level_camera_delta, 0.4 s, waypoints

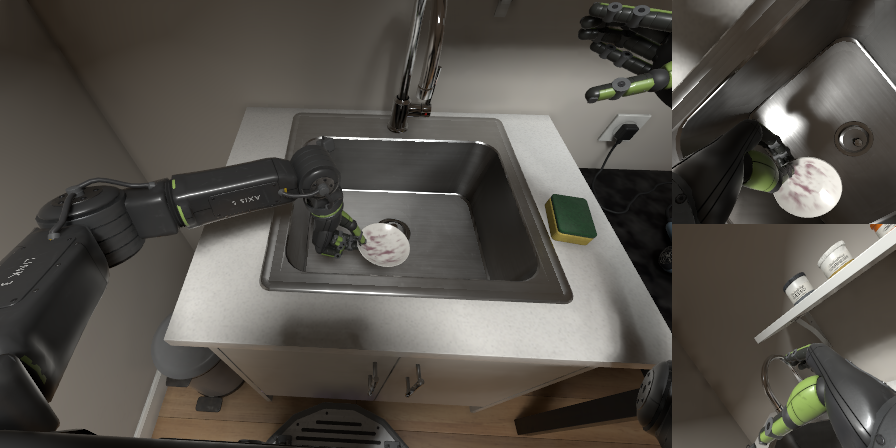R 300 182 379, -95 12 29, 24 -32 92, 96, tips 15 -12 123, 21 106 124, 4 106 125, -13 107 122, -28 104 102. L 43 557 367, 74 67 -4, 67 -74 -5, 0, tips 15 -38 124, 22 -51 125, 8 -50 124, -10 -43 56, -22 -42 51. Camera 686, 0 80 59, 100 0 0

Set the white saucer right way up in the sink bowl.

R500500500500500500500 L526562498501496498500t504471486i498514493m497512493r500501500l501501501
